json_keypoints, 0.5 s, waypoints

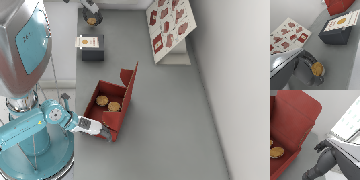R 419 -201 916, 17 17 -97, 98 -3 17, 84, tips 15 -3 125, 21 97 125, 4 96 125. L 189 512 824, -1 1 -100, -99 17 1, 47, tips 15 -16 124, 21 -77 126, 4 -78 125. Base. Camera 567 -756 1956, -4 61 -79, 97 20 11
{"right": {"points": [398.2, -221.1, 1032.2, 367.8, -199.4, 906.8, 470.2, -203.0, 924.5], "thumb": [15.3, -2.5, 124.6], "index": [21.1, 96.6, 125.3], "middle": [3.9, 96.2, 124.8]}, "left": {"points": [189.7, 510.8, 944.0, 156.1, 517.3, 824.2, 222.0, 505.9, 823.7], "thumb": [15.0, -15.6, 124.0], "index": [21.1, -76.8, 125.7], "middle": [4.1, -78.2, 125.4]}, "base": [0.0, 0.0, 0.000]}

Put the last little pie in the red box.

{"right": {"points": [398.0, -221.4, 1032.2, 367.7, -199.6, 906.9, 470.0, -203.2, 924.6], "thumb": [14.9, -1.9, 124.6], "middle": [3.9, 96.2, 124.9]}, "left": {"points": [247.2, 443.8, 1015.2, 223.1, 452.8, 895.3, 270.6, 435.8, 895.1], "thumb": [16.0, -20.5, 124.0], "index": [21.1, -73.5, 125.1], "middle": [4.1, -75.9, 124.8]}}
